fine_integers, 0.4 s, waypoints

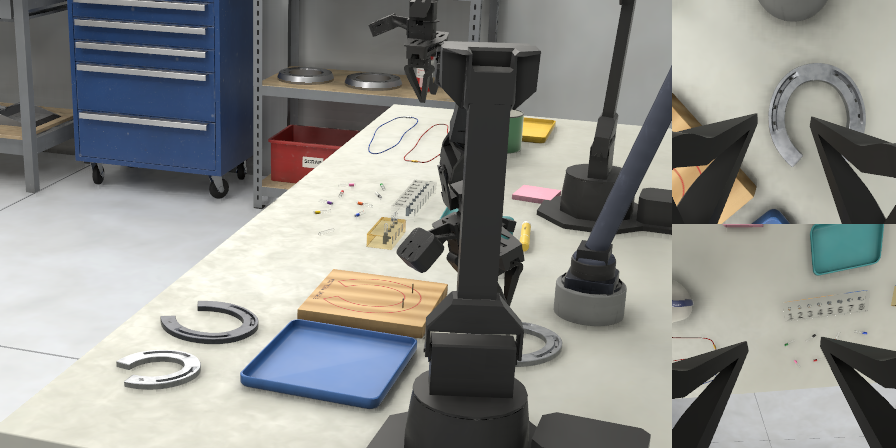R 396 -471 199, 0 -4 -100, 2 100 -4, 66. L 115 136 57, -20 -24 -95, -77 64 0, 48. Camera -183 1538 631, 33 -89 -32, -93 -36 2
39558,-47095,19929,-265,-31400,613,6600,11463,13579,5744,12134,-25714,1927,4800

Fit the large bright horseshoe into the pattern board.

39549,-47098,19940,-267,-31393,613,6600,12026,12889,1256,11918,-25262,2090,4800
